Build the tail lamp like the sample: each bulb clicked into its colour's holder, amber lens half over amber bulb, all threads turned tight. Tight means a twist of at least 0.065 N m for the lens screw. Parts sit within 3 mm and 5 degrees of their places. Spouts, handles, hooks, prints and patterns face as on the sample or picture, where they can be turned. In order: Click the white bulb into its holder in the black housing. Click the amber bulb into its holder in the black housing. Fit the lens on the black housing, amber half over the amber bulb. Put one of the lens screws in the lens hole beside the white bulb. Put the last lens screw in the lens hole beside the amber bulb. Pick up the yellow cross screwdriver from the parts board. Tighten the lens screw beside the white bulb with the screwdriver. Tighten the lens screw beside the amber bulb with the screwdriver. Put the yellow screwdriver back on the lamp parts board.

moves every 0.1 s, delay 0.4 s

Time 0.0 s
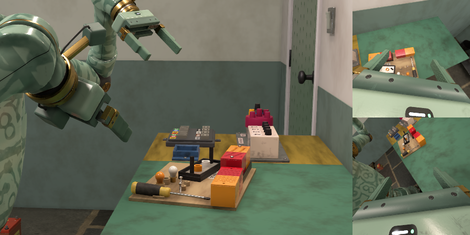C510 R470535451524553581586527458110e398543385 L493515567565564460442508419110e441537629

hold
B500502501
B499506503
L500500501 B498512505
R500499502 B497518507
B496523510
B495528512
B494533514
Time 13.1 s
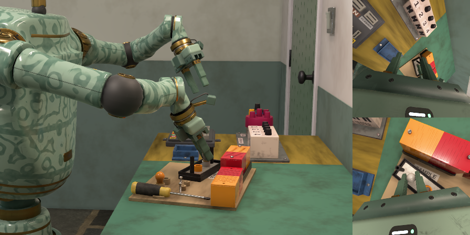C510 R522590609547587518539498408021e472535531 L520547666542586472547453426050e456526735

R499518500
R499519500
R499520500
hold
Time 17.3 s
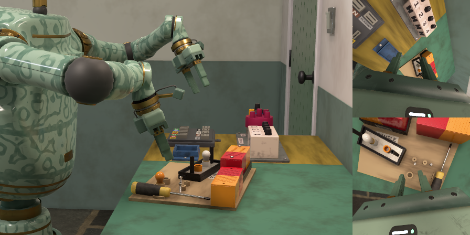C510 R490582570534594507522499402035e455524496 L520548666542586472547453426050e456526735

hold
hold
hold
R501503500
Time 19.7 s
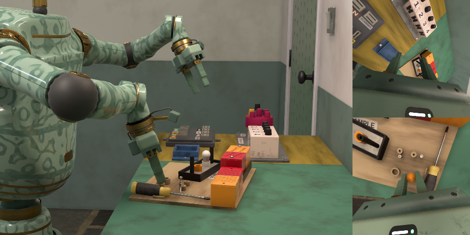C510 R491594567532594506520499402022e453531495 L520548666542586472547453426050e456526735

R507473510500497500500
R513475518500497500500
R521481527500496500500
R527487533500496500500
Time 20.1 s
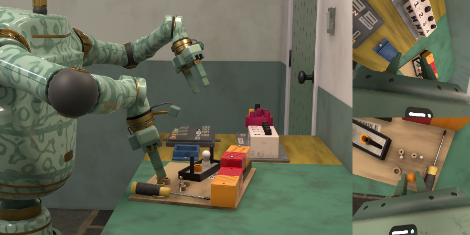C510 R491587567532594506522499403022e454526494 L520548666542586472547453426050e456526735

R530490537500496500500
R530492538500496499500
R528497535501496499500
R524502530501497499500
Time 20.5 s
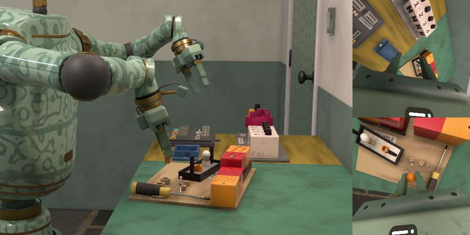C510 R500578578531595508528498404022e462520504 L520548666542586472547453426050e456526735

R518509522501497499500
R511514514500497499500
R505515506500498499500
R501512501
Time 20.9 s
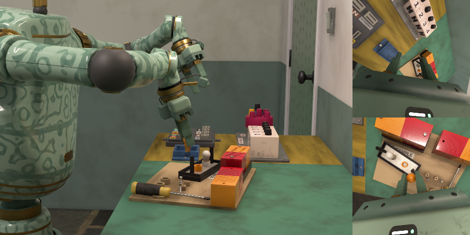C510 R511576592531595509533499406022e471521520 L520548666542586472547453426050e456526735

R499507499500499500500
hold
hold
hold
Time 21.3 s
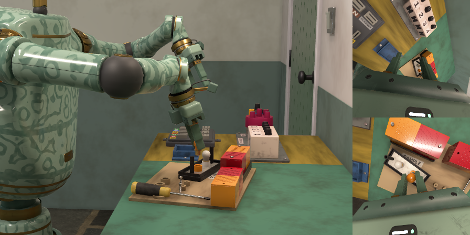C510 R515582597531594510536498407022e472525524 L520548666542586472547453426050e456526735

hold
R500501500
R500504500
R500508500501500500500
R500510500
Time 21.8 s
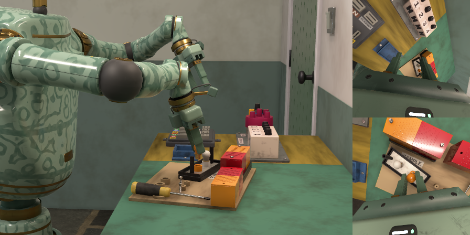C510 R515583597531594511537498407022e472526524 L520548666542586472547453426050e456526735

R500510499
R499509500
R499509500
R500509500
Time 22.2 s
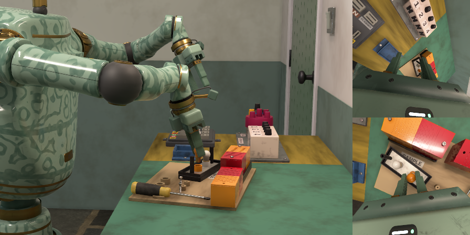C510 R515586597531594511537499407022e471528524 L520548666542586472547453426050e456526735

R500509500
R500509500
R499513500
R499517500
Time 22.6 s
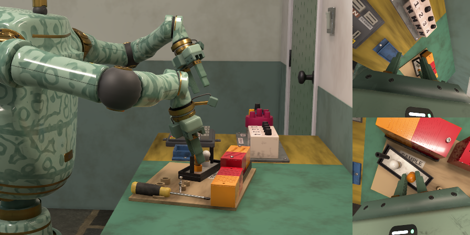C510 R515590597531594511537499407022e471531524 L520548666542586472547453426050e456526735

R499519499
R499519499
hold
hold
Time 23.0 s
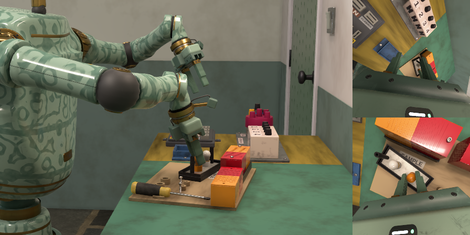C510 R515591597533594512537499407022e470532524 L520547666542586472547453426050e456526735

hold
R499513499
R499509500
R499504500
R499499500
R499496500
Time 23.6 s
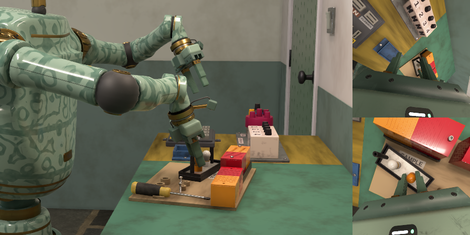C510 R515591597533594512537499407022e470532524 L520547666542586472547453426050e456526735

R500493500
R500494500
R499497500
hold
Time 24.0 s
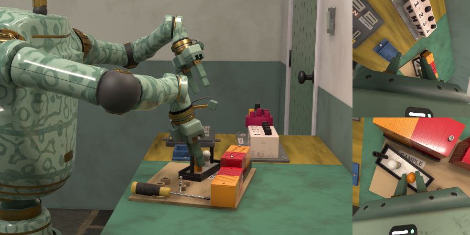C510 R515591597531594512537499407022e471531524 L521548666541586472547453426050e456526735

hold
hold
R500500500
R500501500500500500510
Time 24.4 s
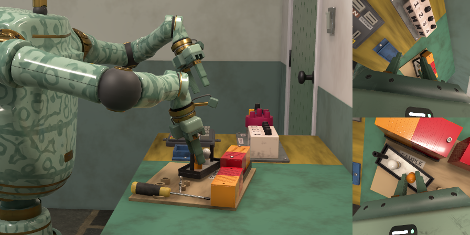C510 R515590597531594511537499407022e471531524 L520548666542586472547453426050e456526735

hold
hold
hold
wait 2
R499497500502504500500
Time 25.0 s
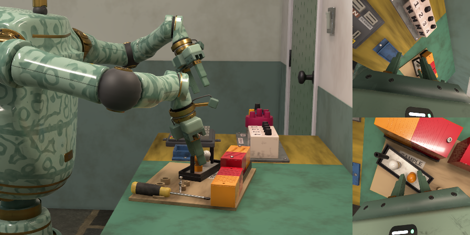C510 R516590597531594511537499407032e471531524 L520548666542586472547453426050e456526735

R499493500504508502500
R499488499506513504500
R500485498509519505500
R502484494511524506500
R503487487513527508500
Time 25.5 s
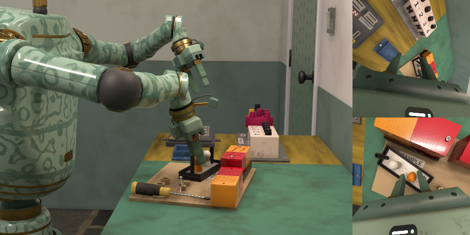C510 R515589597530594512532502405032e471530524 L520548666542586472547453426050e456526735

R505492481513528509500
R507497476512528509500
R508500473512528509500
R509500472512528510500
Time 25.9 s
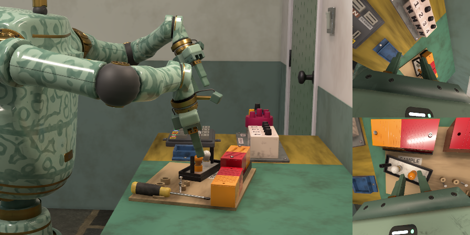C510 R516582593526595519490522403032e470527519 L520548666542586472547453426050e456526735

R508500471512528511500
R508500472511528511540
R509500472510528512540
R509500472510528512525
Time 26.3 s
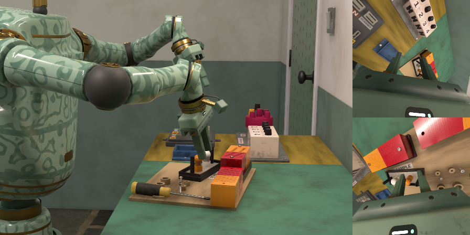C510 R520582583522594525452533419032e465528510 L520548666542586472547453426050e456526735

R508500472510528513500
R508500472509527513500
R508500472509527513500
R508499473509527514500
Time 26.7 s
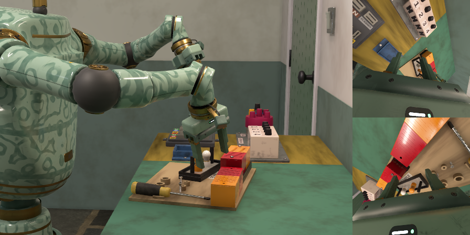C510 R524582570518593531417531454075e461528504 L520548666542586472547453426050e456526735

R507500474508524513500
R507500478506520511500
R505500485504515509500
R502499491503509505500
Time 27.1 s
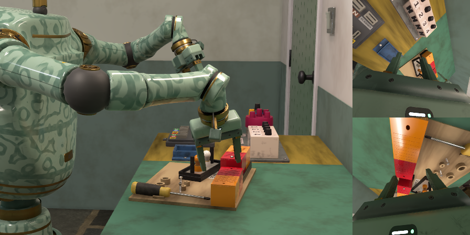C510 R528582557512591539401513501075e458528500 L520548666542586472547453426050e456526735

R501499496501504502500
hold
R499500500500500500500
hold
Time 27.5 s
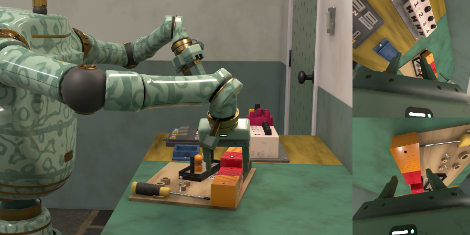C510 R530582551510590542402501521075e458528499 L521548666542586472547453426050e456526735

hold
R500499500
hold
hold
R500502502
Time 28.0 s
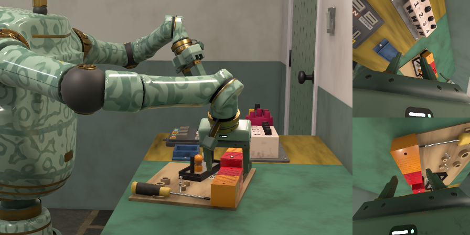C510 R530582551510590542402501522075e458528499 L520548666542586472547453426050e456526735

R500505503
R500510505500500501500
R501514508
R501515509
R501513507499500500500
R501510505
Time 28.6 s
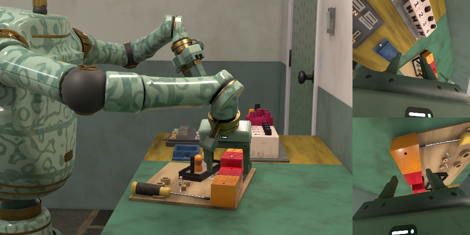C510 R530584551510590542402501522075e458529501 L520548666542586472547453426050e456526735

R500506503
R500502501
hold
hold
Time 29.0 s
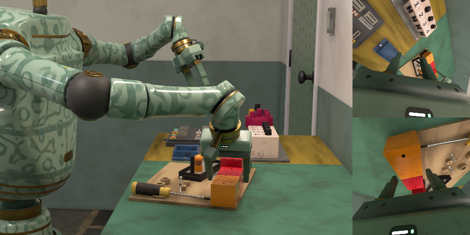C510 R531591555509591541402500522075e460532504 L520548666542586472547453426050e456526735

R499500500500500500477
hold
hold
R500499500
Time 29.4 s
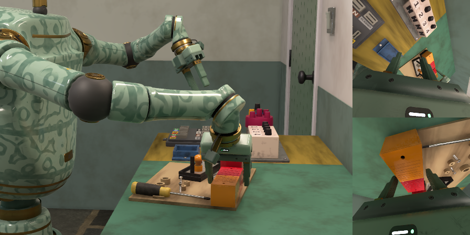C510 R531592555509591541402500522075e460532504 L520548666542586472547453426050e456526735

hold
R500499500500500500496
hold
hold
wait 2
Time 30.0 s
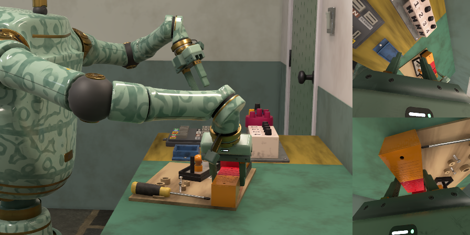C510 R531592555509591541402500522055e460532504 L520548666542586472547453426050e456526735

R499498500
hold
R499499500
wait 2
R499495500
R499489500500501500500
R500480500500503500500
R500472500500504500500
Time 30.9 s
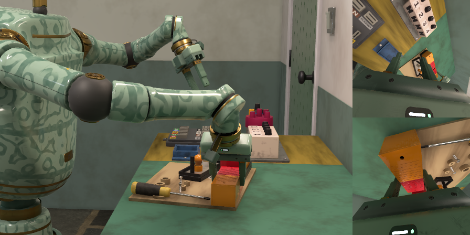C510 R531591555509591541402500522055e460532504 L520548666542586472547453426050e456526735

R499466501500504500500e500479494
R499464504500504500500
R499470512500505500500
R499478521500505500500
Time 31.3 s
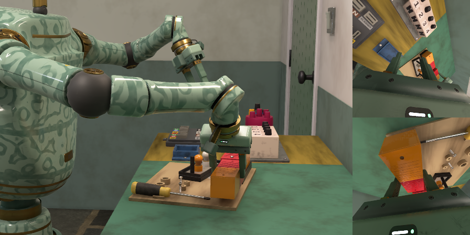C510 R531582555511591540404500526055e460528502 L520548666541586472547453426050e456526735

R499488533500505500500
R499496542501505500500
R499501545501505500500
R498502546500505500500
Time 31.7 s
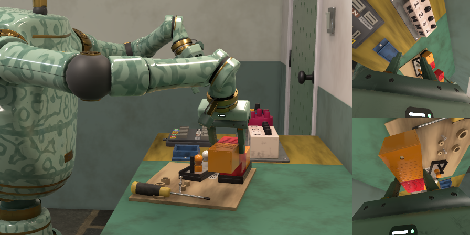C510 R531571560514591539405500533055e461520502 L520548666542586472547453426050e456526735

R498501543500505500500
R498500536500504500500
R498501526501503500500e507496515
R499500515
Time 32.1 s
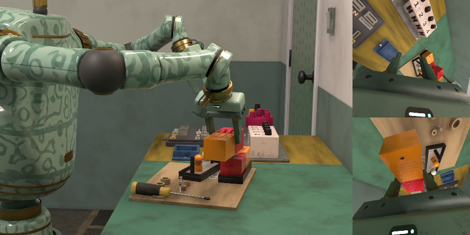C510 R530571580517591538408500540055e467519511 L520548666541586472547453426050e456526735

R499499506
hold
R500499500
hold
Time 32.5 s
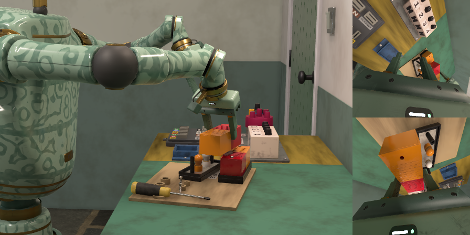C510 R530571592519591538410500544055e470518518 L520548666542586472547453426050e456526735

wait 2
R496500503
R492501508
R487503514
R482504519499501500500
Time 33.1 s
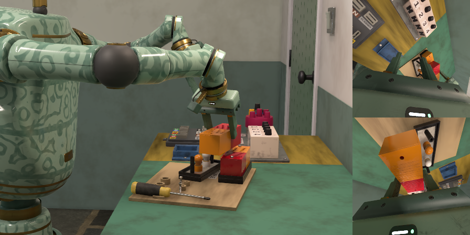C510 R530571592519591538410500544055e470518518 L520548666542586472547453426050e456526735

R480507522
R481509521
R486514514
R491519508
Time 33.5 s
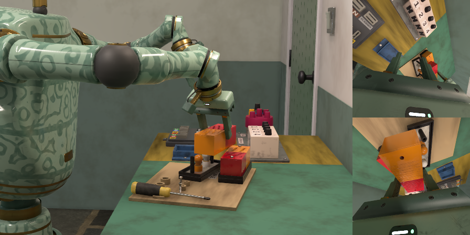C510 R525573598519591537411500545055e471518519 L520548666541586472547453426050e456526735

R496521504
R499518501
R500515500
R500511499
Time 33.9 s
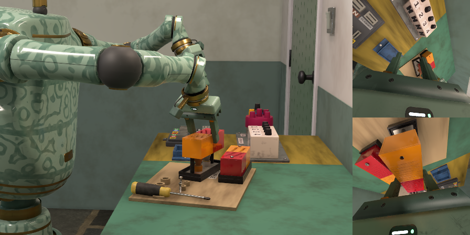C510 R519580605519591537411500545055e471521522 L520548666542586472547453426050e456526735

R499508499
R499507500
R499505500
R500502500
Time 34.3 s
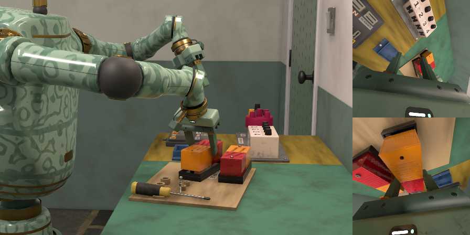C510 R519587605519591537411500545055e471525523 L520548666542586472547453426050e456526735

hold
hold
R499501500500500500516
hold
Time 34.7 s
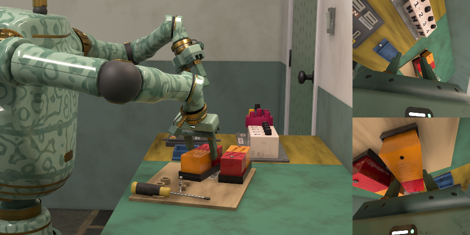C510 R519588605519591537411501545055e471526523 L520548666542586472547453426050e456526735

hold
hold
hold
hold
R500495500
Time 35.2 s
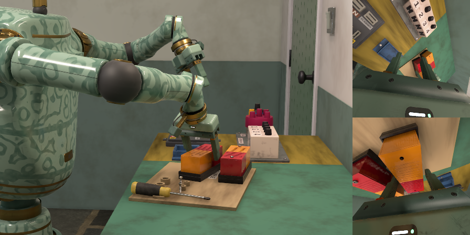C510 R519589605519591537411501545071e471527523 L520548666541586472547453426050e456526735

R500489499
R498481498499498498500
R497477496498495497500
R494479491495489494500
R492484487493482490500
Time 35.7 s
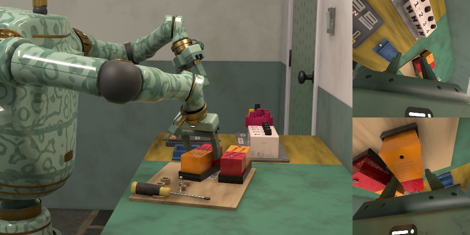C510 R519587605519591537411501545071e471525523 L520548666542586472547453426050e456526735

R489491482491476487500
R487496479489473486500e492493482
R487499477487472486500
R487500478486471486500
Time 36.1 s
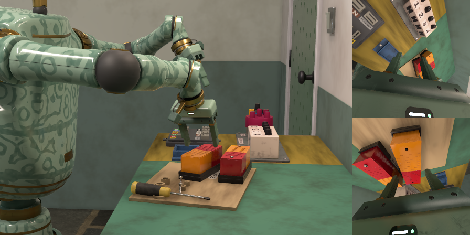C510 R516578600523591534404515524071e470520518 L520548666541586472547453426050e456526735

R486500477486470486500
R486499477486471487460
R487499478485471487460
R487499478484471488460
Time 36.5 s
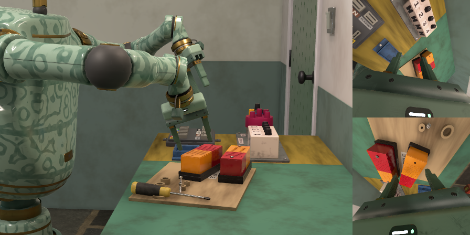C510 R511577591528592529407534483071e466518510 L520548666542586472547453426050e456526735

R487500479484472489483
R488502479484471489500
R491505483483471489500
R494510488483472490500
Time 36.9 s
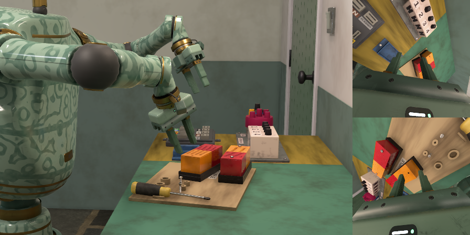C510 R505577580535591522438540433021e461517502 L520548666541586472547453426050e456526735

R497515494482472491500
R499518497482473491500
R500518499483475492500
R500516499485478494500
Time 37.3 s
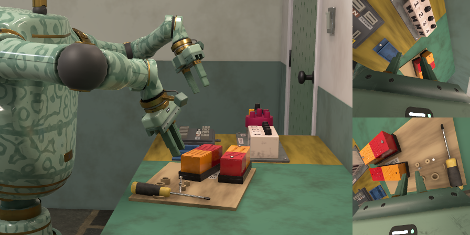C510 R501579574541590517475529407021e457517497 L520548666542586472547453426050e456526735

R500511499489484496500
R500507500493490497500
hold
hold
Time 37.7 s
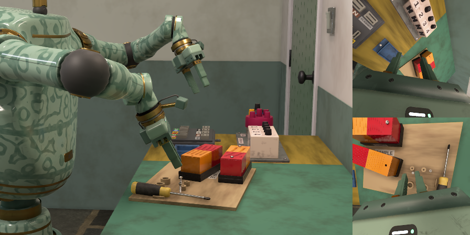C510 R501588573546588510518502402021e458521499 L520548666542586472547453426050e456526735

R499499500500500500500
hold
hold
R502502500
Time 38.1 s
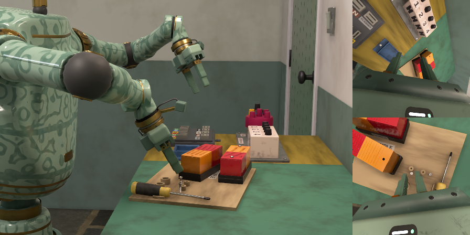C510 R501589573547588509524498403021e459521500 L520548666542586472547453426050e456526735

R504505501501500500500
R506508501
R506510501
R504509501
R503505501
hold
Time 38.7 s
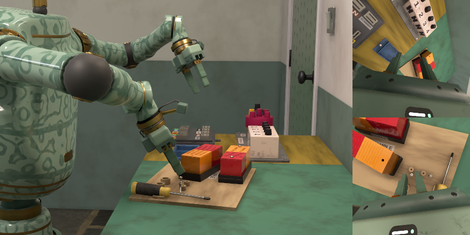C510 R503592573547588510524498403021e459523500 L520548666542586472547453426050e456526735

R500500500
R499500500500500500487
hold
hold
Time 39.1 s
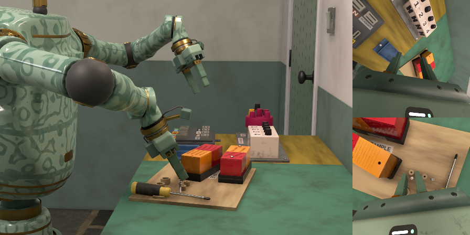C510 R505594574547588510524498403021e460525501 L520548666542586472547453426050e456526735

R500499500500500500497
hold
hold
hold
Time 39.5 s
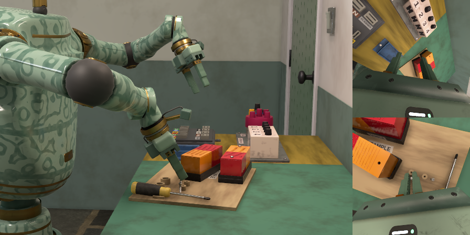C510 R504594574547588510524498403008e460525501 L520548666542586472547453426050e456526735

R499500500
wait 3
R500494500500499499500
R500488500
R499478500500499500500
R499470501500498500500e500477498
R502467505500497500500
R505469511500497501500
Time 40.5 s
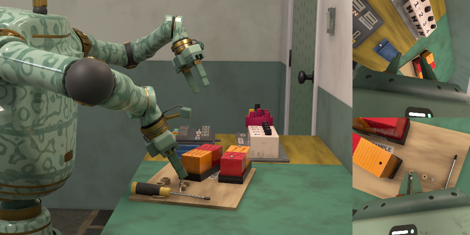C510 R504591574548587511525498403008e459523501 L520548666542586472547453426050e456526735

R509477522500497501500
R515486532500497500500
R519494540500497500500
R521499545501497500500
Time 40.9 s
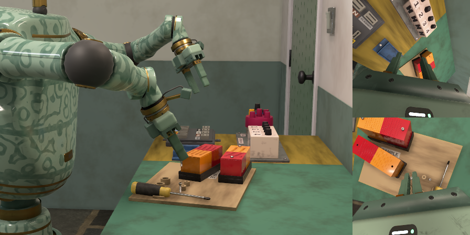C510 R505578576547588512528498404008e460513501 L520548666542586472547453426050e456526735

R521500547501497500500
R521500546
R519501542500498499500
R516501536500497499500
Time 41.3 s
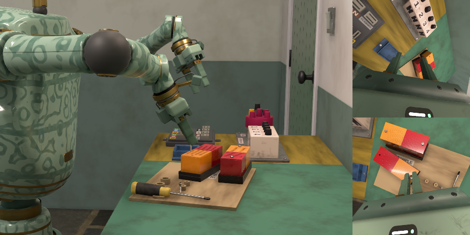C510 R514575593546588514533499405008e469512516 L520548666542586472547453426050e456526735

R512500526
R508500516501499499500
R504500507
hold
